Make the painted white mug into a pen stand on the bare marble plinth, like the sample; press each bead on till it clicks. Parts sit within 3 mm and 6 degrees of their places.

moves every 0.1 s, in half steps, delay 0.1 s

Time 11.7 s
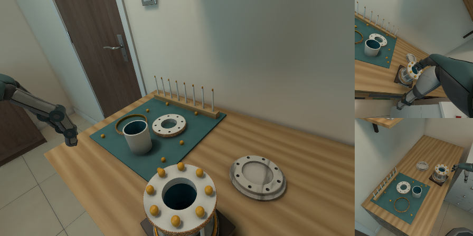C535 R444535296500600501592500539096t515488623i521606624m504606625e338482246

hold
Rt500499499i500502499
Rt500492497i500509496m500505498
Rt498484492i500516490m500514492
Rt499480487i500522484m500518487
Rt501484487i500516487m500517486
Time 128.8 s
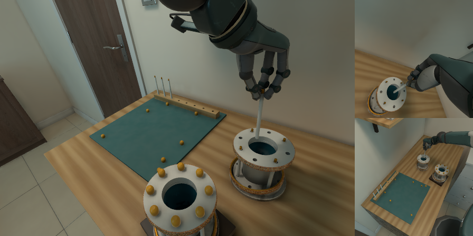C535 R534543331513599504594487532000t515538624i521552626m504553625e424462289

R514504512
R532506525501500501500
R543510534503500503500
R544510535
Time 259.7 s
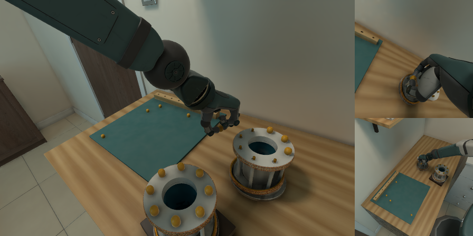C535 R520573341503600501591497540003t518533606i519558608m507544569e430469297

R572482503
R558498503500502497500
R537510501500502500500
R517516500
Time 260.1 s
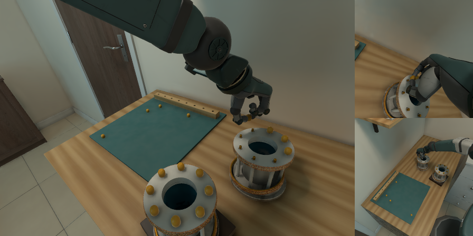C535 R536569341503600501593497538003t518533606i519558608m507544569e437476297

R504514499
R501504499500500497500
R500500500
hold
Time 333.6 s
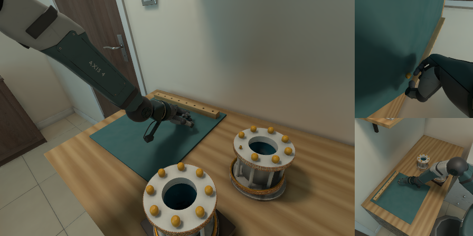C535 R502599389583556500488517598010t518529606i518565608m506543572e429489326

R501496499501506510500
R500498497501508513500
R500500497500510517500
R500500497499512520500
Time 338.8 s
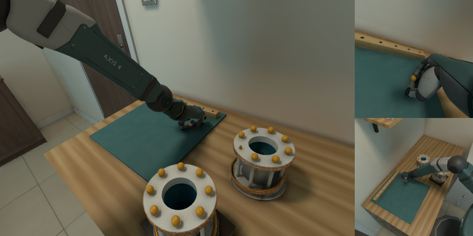C535 R500606388490596526594500535010t518529606i518565607m507543574e434491322

Rt500500501
hold
Rt500505501i500495501
Ri500495500
Rt500504500i501495500
Ri501495500
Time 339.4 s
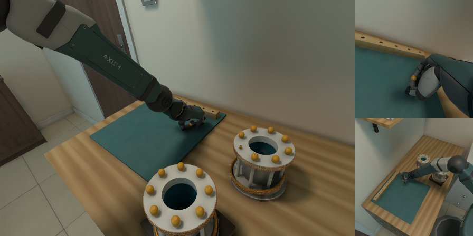C535 R500606388490596526594500535005t518532607i518561608m507543574e434492322

Rt500502500i501495500
Rt500499499i500499499
Rm500500497
Rt500502499i500497499
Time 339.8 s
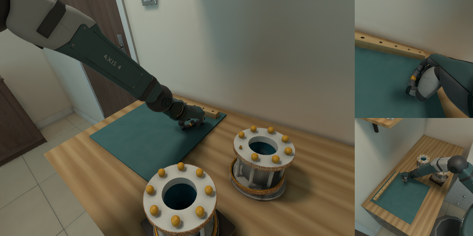C535 R500606388490596526594500535004t518532606i519558608m507543574e434492322

Rm500500497
Rm500500497
hold
R500496500500500500500
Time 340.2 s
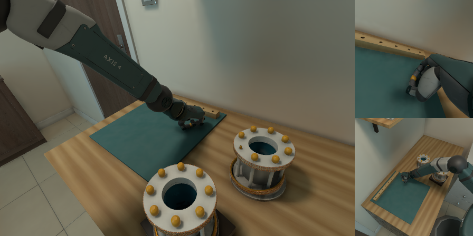C535 R500606388490596526594500535003t518533606i518558608m507544569e434492322

R500490500
R500486500
R500486500497498500500
R500492500494494500500
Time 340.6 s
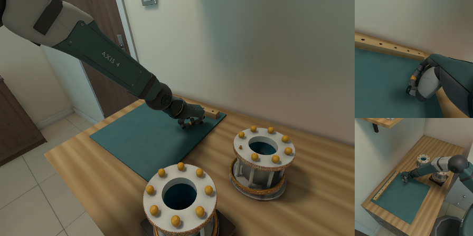C535 R500604388490596526594500535003t518533606i518558608m507544569e433490322

R500496500492490497500
R500498500487484495500
R500500500485480495500
R501500501485480495500
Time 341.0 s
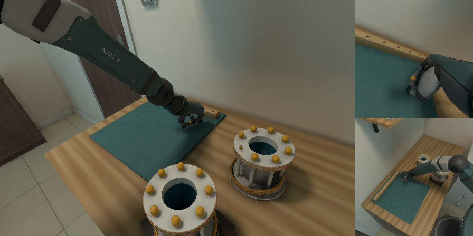C535 R500603388490598517590501544003t518533606i518558608m507544569e433490322

R501500501487482495500
R499500501487484495500
R499498501487482495500
R500498500489482494500
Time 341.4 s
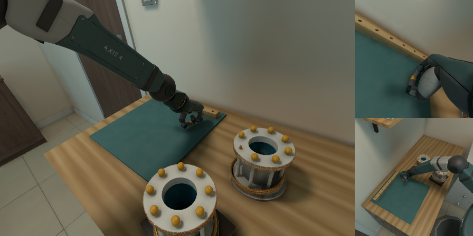C535 R500603388492600506583503555003t518533606i518558608m507544569e433491323

R500500500489480494500
R501500501487480493500
R501500501487478493500
R500500500489478491500
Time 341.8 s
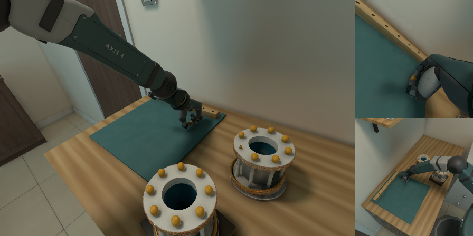C535 R501603388497600496574505567003t518533606i518558608m507544569e433491323

R499498501489478491500
R499498501489476491500
R500500500488476490500
R500500500489476488500
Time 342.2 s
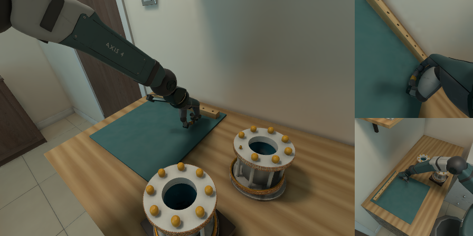C535 R501603388505599487562507578003t518533606i518558608m507544569e433492324

R500500500490476490500
R499500501490476487500
R499500501490476487500
R499498501490476487500
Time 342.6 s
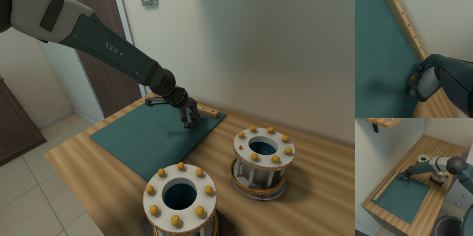C535 R501603387517597482547509588003t518533606i518558608m507544569e432492324

R500498500490476487500
R500500500492478486500
R499500501495478486500
R499500501495480486500
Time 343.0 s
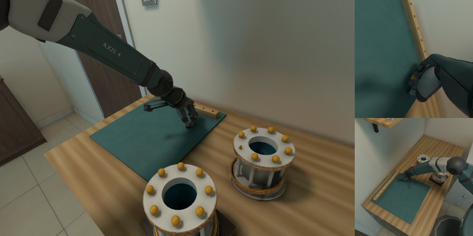C535 R502603387530593479532511594003t518533606i518558608m507544569e432491325

R500500500495480486500
R500500500495480486500
R500500500495480486500
R500500500495482486500
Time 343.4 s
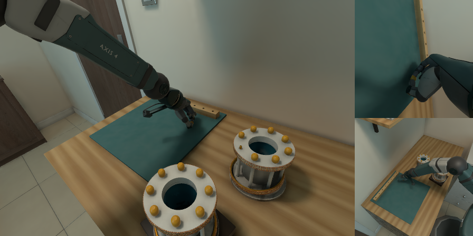C535 R502602388543588481519512597003t518533606i518558608m507544569e431490325

R499500499496484484500
R499500499498484486500
R500500500496484484500
R500500500498482480500
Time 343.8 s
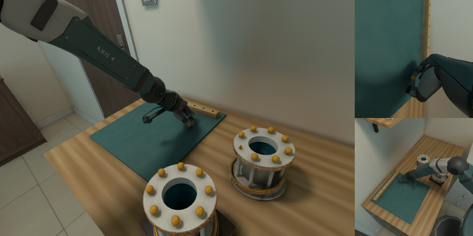C535 R502602388555582484508514599003t518533606i518558608m507544569e430490325

R499500501498478474500
R497500500498478472500
R499500499499482473500
R500500500499486476500
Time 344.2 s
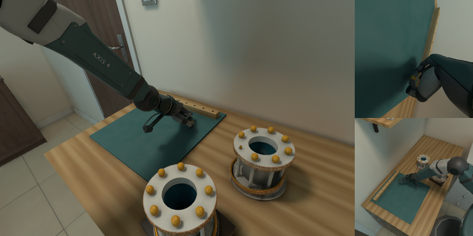C535 R503602388571570492496516599003t518533606i518558608m507544569e430489325

R500500500501488480500
R499500499500490483500
R499500499500492486500
R500500500500494489500
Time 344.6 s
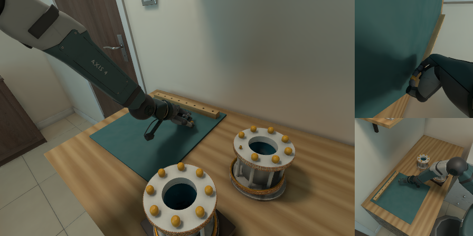C535 R503601388581559498490517598003t518533606i518558608m507544569e430490326

R500502500500496492500
R500504500
R500508500
R500510500
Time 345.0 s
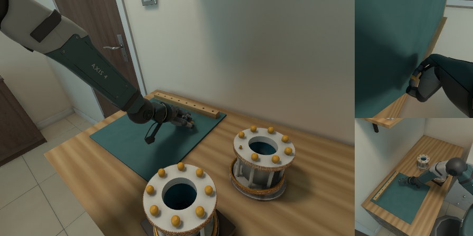C535 R503602388583555500488517598003t518533606i518558608m507544569e430491326

R500510500
R500506500
hold
hold
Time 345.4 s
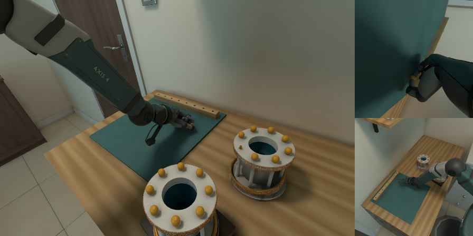C535 R503603389583555500488517598003t518533606i518558608m507544569e430492327

Rt500501500i500499499
Rt500501500i500499500
Rt500498500i500502500
Rt500495501i500504500
Rt500495500i500505500
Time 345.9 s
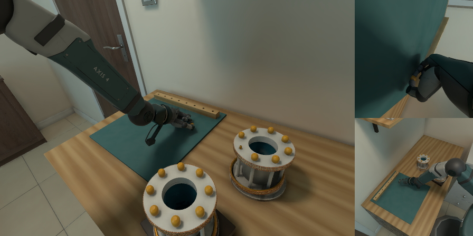C535 R503603388583555500488517598004t518532607i518559609m507544569e430492327

Rt500497500i499504500
Rt500501499i499503500
hold
hold
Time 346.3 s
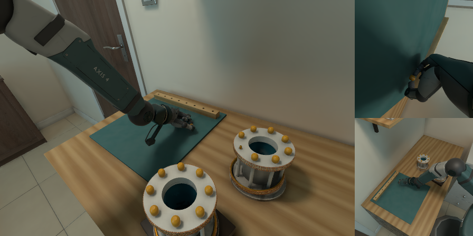C535 R503603389583555500488517598010t518529606i518563608m507544569e430492327

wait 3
R500496500
R500488500
R501480499i500502500m500500501
R501478499i500501500m500500503
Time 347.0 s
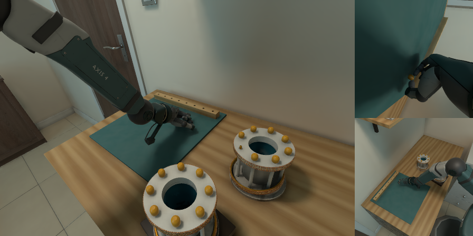C535 R503602389583555500488517598009t518530606i518564608m507544569e430491327

R501484499500502503500m500500504
R500492500501504507500m500500504
R501496499500506511500
R500498497500508514500
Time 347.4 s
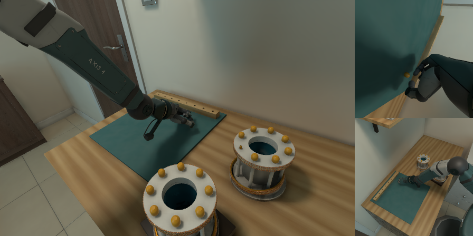C535 R503599388581558499489517598010t518530606i517565608m507543573e429489325

R500498497501510516500
R500500497501512518500
R502500496501514521500
R502498496502518523500
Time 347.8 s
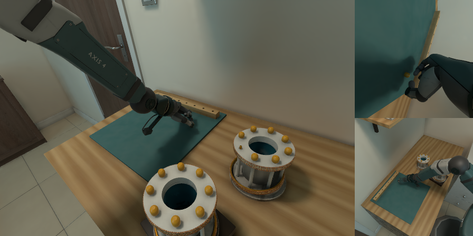C535 R502599387573568493495515599010t518530606i518565608m507543574e429488325

R500498497504520524500
R500500497504520524500
R502500496505522526500
R500500494506526524500
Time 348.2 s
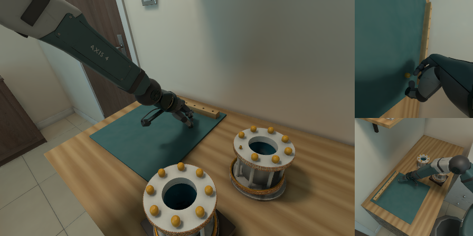C535 R502600386558580486507512599010t518530606i518565608m507543574e429487324

R500498494507524521500
R500498497505518517500
R501500499504516513500
R501500499505516511500
